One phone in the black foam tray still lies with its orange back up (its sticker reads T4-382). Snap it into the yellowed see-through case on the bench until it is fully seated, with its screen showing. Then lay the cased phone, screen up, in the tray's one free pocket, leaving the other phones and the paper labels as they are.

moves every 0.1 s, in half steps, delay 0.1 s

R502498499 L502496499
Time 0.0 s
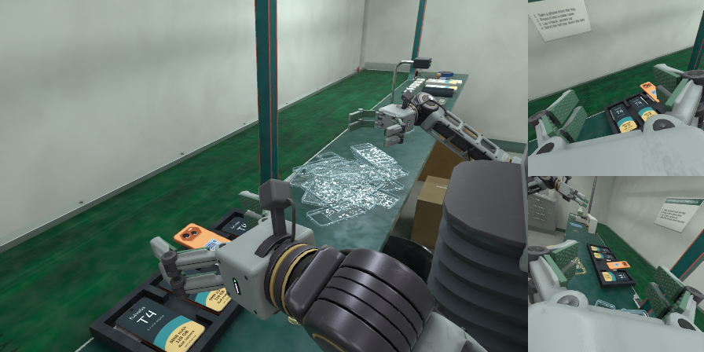C525 R564577478418508443442493581112e685619463 L479564342435517574574490567112e595611274

R495498496499502496500
R484498492498504487500
R471498484497506478500 L503498500
R462498478496508471500
R458498476496510466500
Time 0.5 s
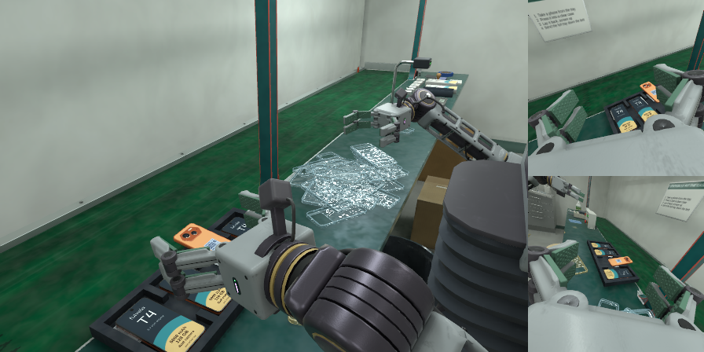C525 R557577474418519446445503584112e684617471 L479564342435517574574490567112e595611273

R458500476496512466500
R458500476496512466500
R457500474496512466500
R454500473496512466500
R456500472496512466500
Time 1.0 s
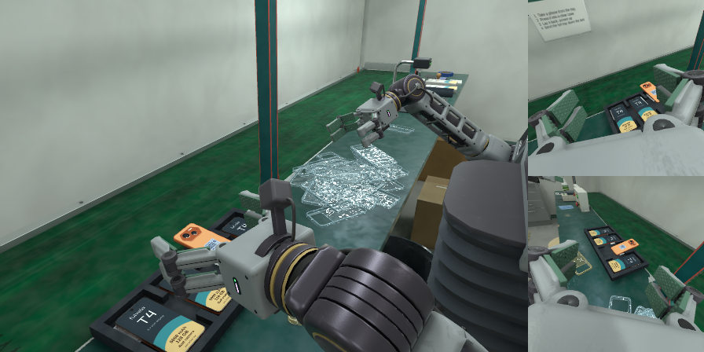C525 R545578468422541453459523588112e673609489 L479564342435517574574490567112e595611273

R454502469497514468500e416480540
R451504469499514467500e406484530
R449504465500514468500
R449506463501516467500
R447510459503518469500
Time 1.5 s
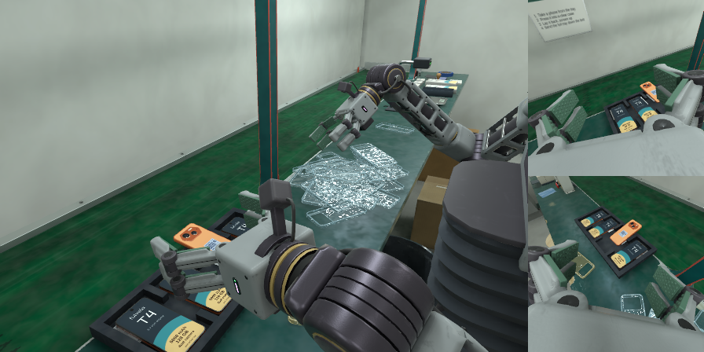C525 R531580459432563462480534592112e648604497 L479564342435517574573490567112e595611274

R446510458504518470500
R444512456505518472500
R442514453508520473500
R440520449509522474500
R439522448511522478500e399476454
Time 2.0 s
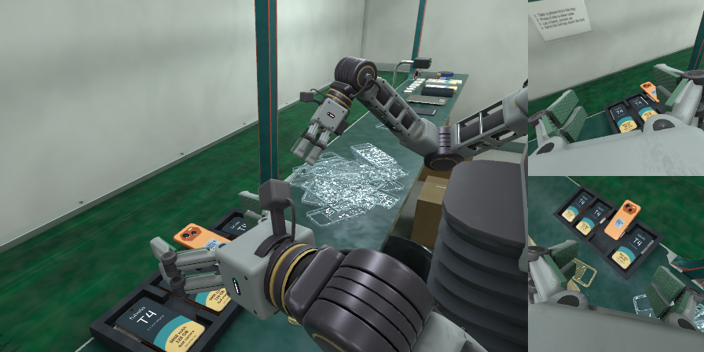C525 R514584446446581477507531595112e619597493 L479564342435517574573490567112e595611274

R438526446515522480500
R437528442518524480500
R436530440519524482500e409448451
R437532442519524482500e413426463
R437538449517522483500e418414467
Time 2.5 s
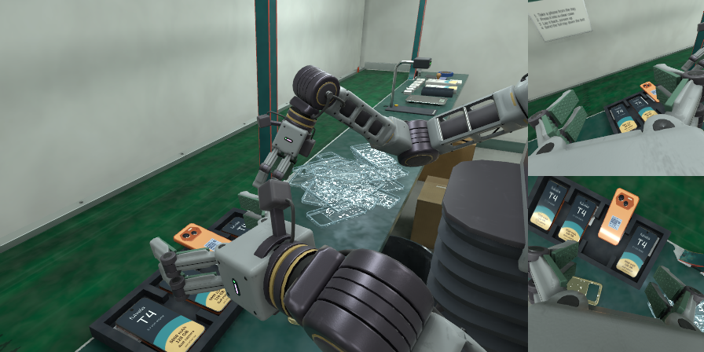C525 R496593430461592501532513594112e594584480 L479564342435517574573490567112e595611274

R439546455517520486500e426422454
R445558470512516489500e445440453
R454572486505512494500e468474459
R466578500502506499500
R477570506
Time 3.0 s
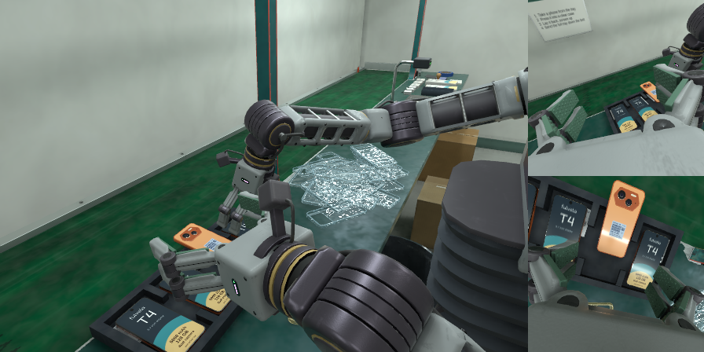C525 R481611423472595515546499589112e581572468 L479564342435517574573490567112e595611273

R487546506
R498522504
hold
hold
hold
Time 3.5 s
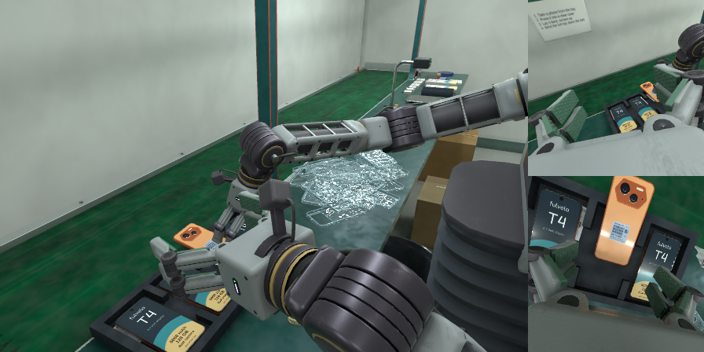C525 R479617424471595515545500589112e582574468 L479564342435517574574490567112e595611273

R503498500500500500500
R498506501500500500488
R491520501
R485536503500502500500
R482546503
R483546504
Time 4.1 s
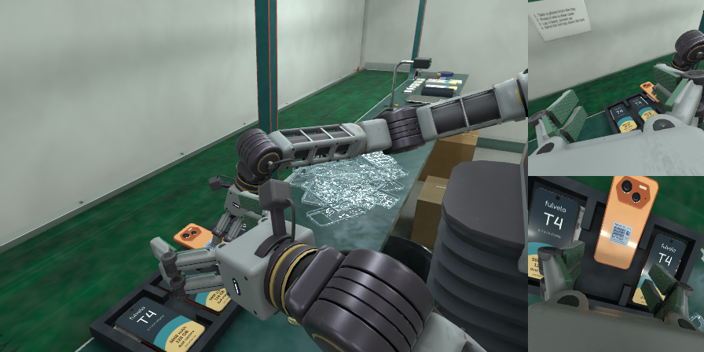C525 R476623424472595515546500589100e581575464 L479564342435517574574490567112e595611273

R487542506
R492528506
R498514504
hold
R503498500
